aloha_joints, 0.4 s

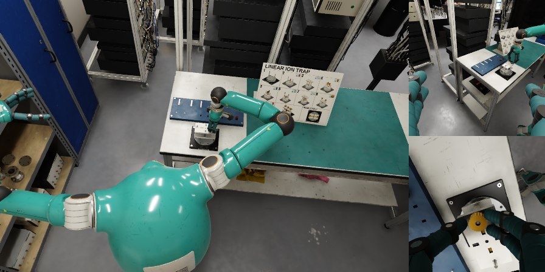R joints 71 99 -62 122 -80 81 82, 360 -373 120, 0 0 -100, -76 65 -1, 23, tips 0 -21 146, 12 18 146, -12 20 147. L joints 50 70 23 93 -57 93 -113, 419 318 450, 35 -87 -34, -92 -38 2, 126, tips 0 75 145, 12 -74 147, -12 -74 147. Torso joints 477. Base. Camera -393 -2 1272, 51 -22 -83, -32 -95 5
[0.866, 1.229, 0.410, 1.630, -0.989, 1.619, -1.971, 1.00, 0.000, 0.075, 0.145, 0.012, -0.074, 0.147, -0.012, -0.074, 0.147, 1.247, 1.733, -1.075, 2.124, -1.402, 1.420, 1.424, 0.18, 0.000, -0.021, 0.146, 0.012, 0.018, 0.146, -0.012, 0.020, 0.147, 0.477, 0.000, 0.000, 0.000]

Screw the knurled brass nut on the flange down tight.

[0.865, 1.228, 0.410, 1.629, -0.990, 1.619, -1.972, 1.00, 0.000, 0.075, 0.145, 0.012, -0.074, 0.147, -0.012, -0.074, 0.147, 1.274, 1.728, -1.104, 2.121, -1.398, 1.422, 0.590, 0.19, 0.000, -0.021, 0.146, 0.012, 0.020, 0.146, -0.012, 0.020, 0.147, 0.477, 0.000, 0.000, 0.000]
